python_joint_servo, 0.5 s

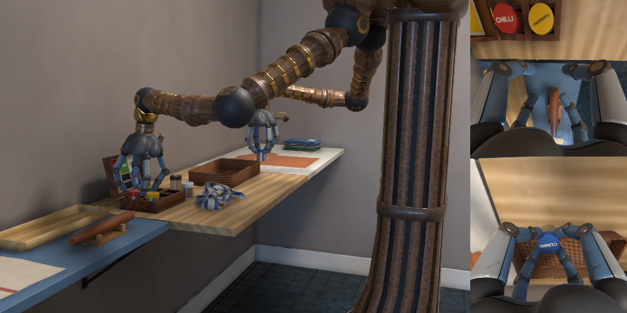R joints 82 55 -91 111 56 -101 -17, 562 -448 135, 0 0 -100, 72 69 0, 43, tips 0 -31 178, 30 0 178, 0 32 178, -32 0 178. L joints 60 59 -89 94 56 -87 77, 713 360 111, 12 0 -99, -72 -69 -9, 79, tips 0 50 179, 49 0 179, 0 -49 179, -49 0 178. Torso joints 465. Base. Camera -209 1913 494, 35 -92 -16, -93 -36 1
right.servo_j([1.425, 0.960, -1.591, 1.934, 0.981, -1.760, -0.305])
right.gripper.move(0.043)
right.move_thumb(0.000, -0.031, 0.178)
right.move_index(0.030, 0.000, 0.178)
right.move_middle(0.000, 0.032, 0.178)
right.move_ring(-0.032, 0.000, 0.178)
left.servo_j([1.051, 1.036, -1.556, 1.640, 0.972, -1.512, 1.337])
left.gripper.move(0.079)
left.move_thumb(0.000, 0.050, 0.179)
left.move_index(0.049, 0.000, 0.179)
left.move_middle(0.000, -0.049, 0.179)
left.move_ring(-0.049, 0.000, 0.178)
torso.move(0.465)
base.move(0.000, 0.000, 0.000)

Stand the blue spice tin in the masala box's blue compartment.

right.servo_j([1.180, 0.970, -1.597, 1.932, 0.990, -1.750, -0.058])
right.gripper.move(0.028)
right.move_thumb(0.000, -0.026, 0.175)
right.move_index(0.021, 0.000, 0.173)
right.move_middle(0.000, 0.022, 0.173)
right.move_ring(-0.022, 0.000, 0.173)
left.servo_j([1.052, 1.036, -1.556, 1.642, 0.972, -1.513, 1.338])
left.move_thumb(0.000, 0.049, 0.179)
left.move_middle(0.000, -0.049, 0.178)
left.move_ring(-0.050, 0.000, 0.178)
